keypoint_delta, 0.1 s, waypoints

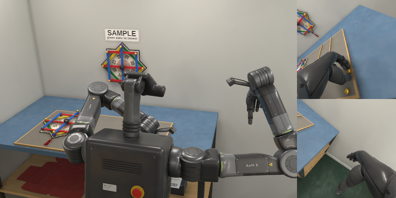R 398 576 1158, 0 100 0, 28 0 96, 96, tips 15 -12 123, 21 106 124, 4 106 125, -13 107 122, -28 104 102. L 11 828 1292, 0 100 0, -11 0 -99, 20, tips 15 -28 125, 24 -64 125, 6 -64 125, -10 -40 66, -22 -39 60. Base. Camera 853, -1 39 92, 100 3 0

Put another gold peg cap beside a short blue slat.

R500500500500501501500501501 L500500500501501515498501486t500491499i500507500m500507500r500500498l500500500 B500500500
